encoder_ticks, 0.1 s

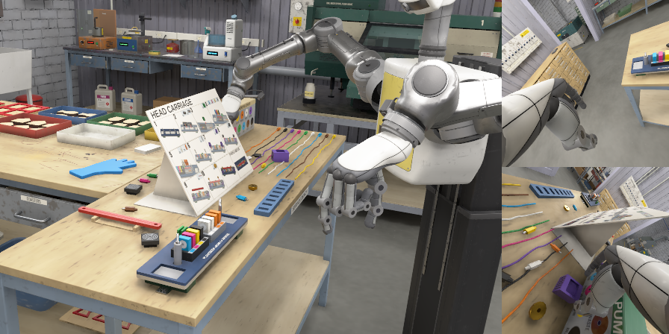R joints 60 108 -81 104 143 -41 -88, 491 -565 76, 23 -9 -97, 41 91 1, 36, tips 13 15 134, 16 87 135, 7 47 80, -11 43 71. L joints 74 128 -80 141 73 -49 57, 433 509 230, 0 0 -100, -97 -24 0, 37, tips 13 -14 134, 16 -88 136, 7 -47 80, -11 -43 71. Torso joints 688. Base. Camera 725 1198 551, -18 -93 -31, -98 17 5
2727,3274,1131,3226,3671,1578,1044,36,13,15,134,16,87,135,7,47,80,-11,43,71,2887,3503,1143,3652,2881,1488,2701,37,13,-14,134,16,-88,136,7,-47,80,-11,-43,71,688,0,0,2048

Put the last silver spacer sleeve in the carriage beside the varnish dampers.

2708,3261,1124,3224,3675,1607,1022,36,12,14,134,16,87,135,7,47,80,-11,43,71,2887,3504,1142,3653,2881,1489,2701,37,13,-13,134,16,-88,135,7,-47,80,-11,-43,71,688,0,0,2048
